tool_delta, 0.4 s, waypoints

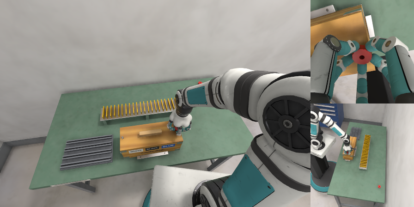R 122 667 356, 0 100 0, 51 0 -86, 27, tips 0 -22 146, 21 -6 146, 12 17 146, -13 17 146, -21 -7 146. Base. Camera 826, 0 79 62, 100 0 0

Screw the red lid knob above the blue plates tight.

R500500500500500514485t500504499i494501498m495497498r504495498l508501496 B500500500
